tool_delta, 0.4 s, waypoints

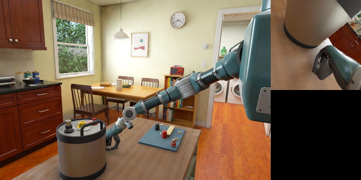R -122 483 817, -1 100 -1, -98 -1 -21, 0, tips 18 37 105, 19 53 107, 6 43 68, -10 41 60, -21 40 54. Base. Camera 1310, 0 19 98, 100 -2 0

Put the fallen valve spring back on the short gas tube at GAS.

R499500489t500502500i500498500m500500500r500500500l500499500 B500500500
